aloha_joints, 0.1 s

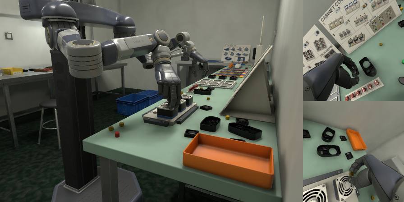R joints 26 78 -83 97 43 -112 107, 509 -142 69, 0 0 -100, 69 -73 0, 14, tips 17 33 124, 24 61 124, 7 62 125, -11 43 56, -22 42 51. L joints 86 65 -66 106 64 -81 8, 452 407 99, 0 0 -100, -100 0 0, 23, tips 15 -28 124, 24 -66 126, 6 -66 126, -10 -40 66, -21 -39 59. Torso joints 476. Base. Camera 775 -791 267, -45 85 -26, 88 47 0
[1.509, 1.133, -1.160, 1.842, 1.120, -1.408, 0.131, 0.24, 0.015, -0.028, 0.124, 0.024, -0.066, 0.126, 0.006, -0.066, 0.126, -0.010, -0.040, 0.066, -0.021, -0.039, 0.059, 0.450, 1.357, -1.452, 1.698, 0.749, -1.961, 1.865, 0.14, 0.017, 0.033, 0.124, 0.024, 0.061, 0.124, 0.007, 0.062, 0.125, -0.011, 0.043, 0.056, -0.022, 0.042, 0.051, 0.476, 0.000, 0.000, 0.000]

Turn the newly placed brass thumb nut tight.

[1.509, 1.134, -1.159, 1.844, 1.120, -1.409, 0.133, 0.24, 0.016, -0.029, 0.124, 0.024, -0.066, 0.126, 0.006, -0.066, 0.126, -0.010, -0.040, 0.066, -0.021, -0.039, 0.060, 0.608, 1.421, -1.530, 1.831, 0.786, -1.684, 1.590, 0.15, 0.017, 0.032, 0.124, 0.024, 0.061, 0.125, 0.007, 0.063, 0.125, -0.011, 0.042, 0.058, -0.022, 0.041, 0.052, 0.476, 0.000, 0.000, 0.000]
